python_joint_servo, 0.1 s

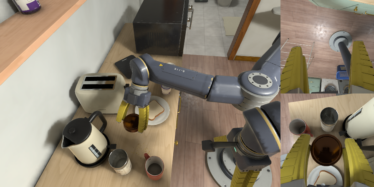R joints 91 -20 89 76 90 110 57, 803 -302 210, 48 33 -81, 55 -84 -1, 81. L joints 96 13 -85 86 136 -120 89, 604 -8 252, 0 0 -100, -44 -90 0, 110. Camera 870 12 789, -23 -59 -77, -88 47 -9
right.servo_j([1.580, -0.353, 1.560, 1.318, 1.567, 1.919, 0.989])
right.gripper.move(0.081)
left.servo_j([1.676, 0.235, -1.476, 1.507, 2.380, -2.095, 1.546])
left.gripper.move(0.110)

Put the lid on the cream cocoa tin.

right.servo_j([1.537, -0.355, 1.534, 1.204, 1.744, 1.767, 1.171])
right.gripper.move(0.071)
